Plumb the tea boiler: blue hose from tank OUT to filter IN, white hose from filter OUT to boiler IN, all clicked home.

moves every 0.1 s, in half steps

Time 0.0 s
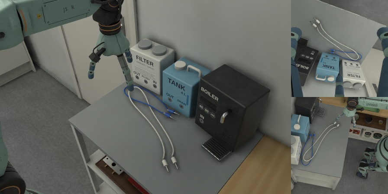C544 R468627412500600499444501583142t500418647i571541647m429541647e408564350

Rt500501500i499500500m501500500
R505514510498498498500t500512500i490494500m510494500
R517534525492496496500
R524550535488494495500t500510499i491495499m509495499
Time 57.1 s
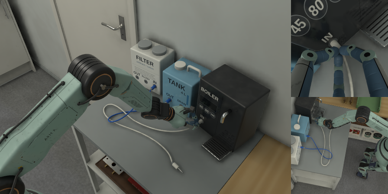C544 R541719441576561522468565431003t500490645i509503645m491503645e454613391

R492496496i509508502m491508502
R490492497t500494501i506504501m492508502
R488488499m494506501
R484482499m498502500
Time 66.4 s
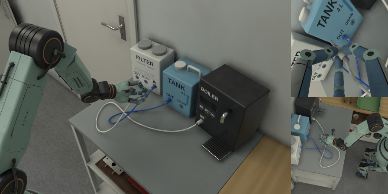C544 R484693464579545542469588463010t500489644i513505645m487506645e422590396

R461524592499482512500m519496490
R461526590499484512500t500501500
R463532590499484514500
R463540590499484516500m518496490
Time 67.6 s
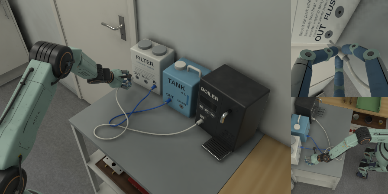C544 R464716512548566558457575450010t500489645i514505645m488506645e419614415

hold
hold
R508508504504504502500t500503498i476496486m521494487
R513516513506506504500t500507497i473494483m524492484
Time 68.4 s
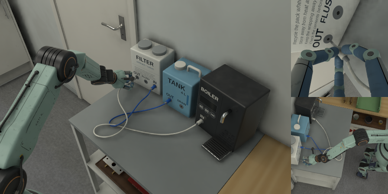C544 R467720516549564559452576457009t500490644i513505645m488506644e421621418

R509500511502500500500
R509500513
R511500515i473495483
R511498515t500504498
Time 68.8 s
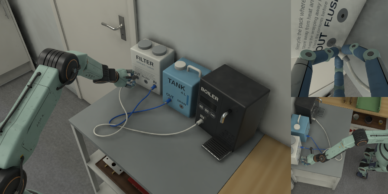C544 R469720518549564559452577458009t500490644i513505645m488505644e422623418

R511500515
R513500515m525492484
hold
Rm524492484
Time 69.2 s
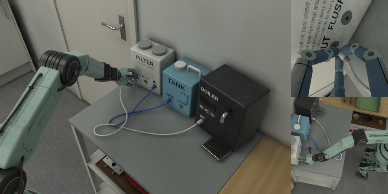C544 R471720520549564559452577458009t500491643i513506645m488506644e422625419

R504500506t501503499
hold
hold
R502500504500500500500t500502500i481492489m519493489
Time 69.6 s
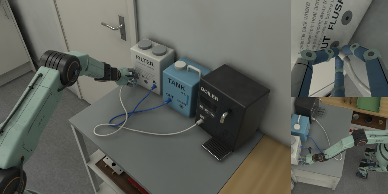C544 R471720520549564559451577458009t500491644i513506645m488506644e422625419

R500500500t500501500i492498497m507498497
R496500496498496498500t500499500i501501500m499501500
R491500489496494494500t500499499m499501500
R487500485494494494500
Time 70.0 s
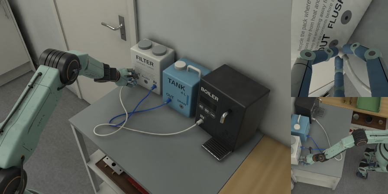C544 R470720519549564559455577455013t500489644i516506645m486507645e422623419

R487500485496494496500
R493500490498496498500
Rt500497501i499500500
R500500500t500495502i500501501m499501501
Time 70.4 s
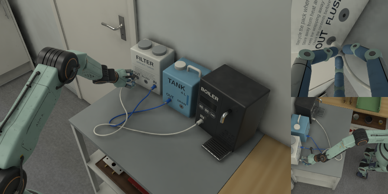C544 R468720517549564560457577453013t500488644i515507645m486507645e421621418

Rt500494502i501502501m498502501
Rt500500503i498500502m501500502
Rm502499501
Rt500503501i497499501m503498501
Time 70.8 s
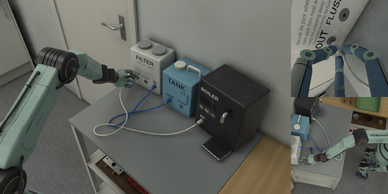C544 R468720517549564560457577453014t500486647i514507647m487507647e421622418

Rt500504500i495498500m504498500
Rt500503499i496498499m503499499
Rt500507496i491495495m508496495
Rt500509496i489494494m510495495
Rt500509496i488493493m511494494
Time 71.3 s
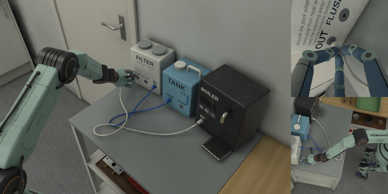C544 R468720517549564560457577453006t500490646i511506647m490506646e421622418

R502500502t500509496i488493493m511494494
R504500504t500505498i492496496m506497497
R506500506
R506500506
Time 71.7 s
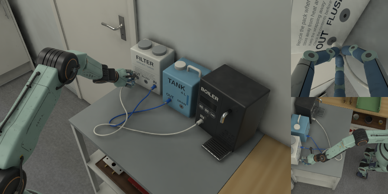C544 R469720518549564560457577453006t500491646i511507647m490506646e421622418

R508500508498500496500
R505502512487500481500
R503502514476500469500
R503504514468500462500
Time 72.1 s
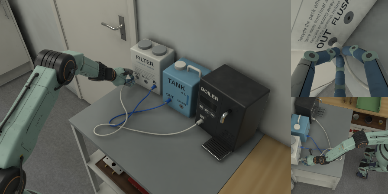C544 R469719518558563552469576443006t500493645i511509647m490507646e419625420

R503504516466500460500t500502499
R503506516466500458500
R505508514466500458500
R505508514468500460500
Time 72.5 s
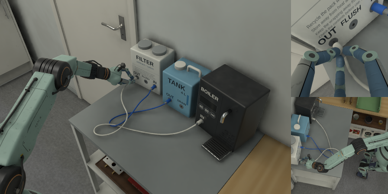C544 R468720519576554537490565425006t500493645i511509647m491507646e411636425

R507508514468500460500
R509510515468500458500
R509508515472500464500
R511504511494500492500
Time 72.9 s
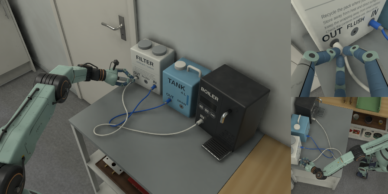C544 R468720520588540526503550413006t500493645i511509647m491508646e405653429

R516500507521498519500
R518498505532498534500
R518498507534500540500
R518498507534500540500
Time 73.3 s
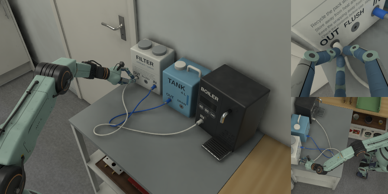C544 R469720521578552535491564424006t500493645i512509647m491508645e410641427

R520498507534498540500
R520498507534498540500
R518500507532500538500
R516502507521500525500
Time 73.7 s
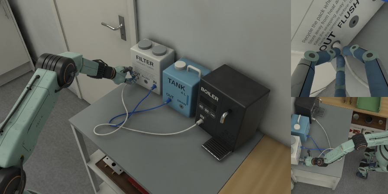C544 R470719521561562549471575441006t500493645i512509647m491508645e417630422

hold
hold
hold
R504504502
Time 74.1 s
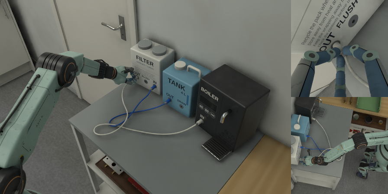C544 R470719520559563551468576443006t500493645i512508646m491508646e418628421

R496504494
R494504492
R495502490
hold
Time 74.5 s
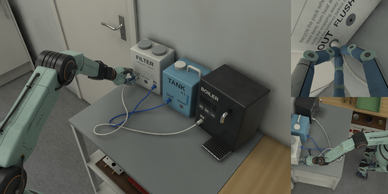C544 R470719519559562552468576444004t500491646i510503646m491503645e418626421

R496502496
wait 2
R496502496i494499497
R494502494t500496500i501503499m498504500
R492500494t500481501i514511501m485511502
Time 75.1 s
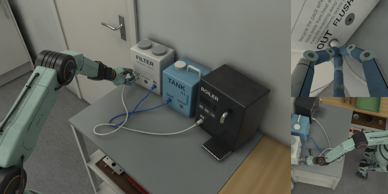C544 R469720519559562552468576444003t500490646i510503645m491502645e418626421

R490494491t500477501i523516502m477517502
R487478487t500476500i522514501m477517501
R483462485m486509500
R475454479i506504500
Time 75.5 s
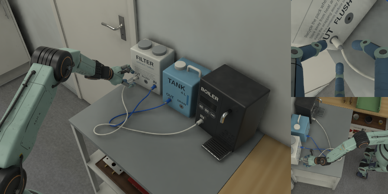C544 R466715516559562552468576444058t500463647i532518646m468519646e416620419

R467446472t500498500
R464440470
R464438468
R462438468
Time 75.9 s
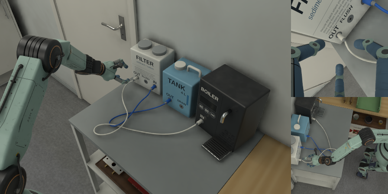C544 R459703510559562552469576444062t500461646i534520647m466520647e413606413

R464442468
R477464481
R492488494
hold
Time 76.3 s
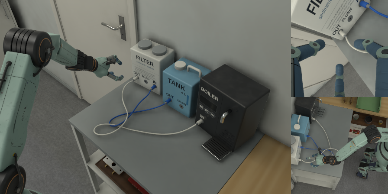C544 R453695505559562552469576444062t500461646i534520647m466520647e410598408

R502500500
hold
hold
hold
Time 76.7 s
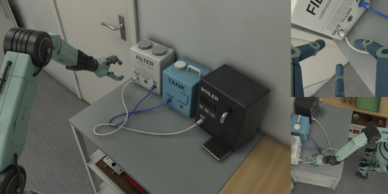C544 R454695505559563552468576443062t500461646i534520647m466520647e410598408

hold
hold
hold
hold
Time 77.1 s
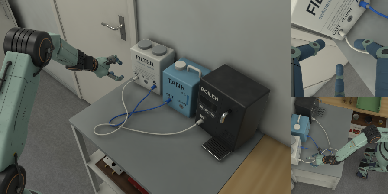C544 R454695505559563551468576443062t500461646i534520647m466520647e410598408

hold
hold
hold
hold
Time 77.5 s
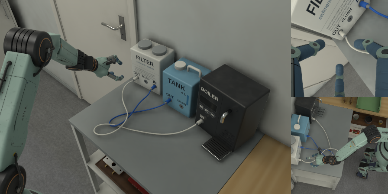C544 R454695505559563551468576443062t500461646i534520647m466520647e410598408

done
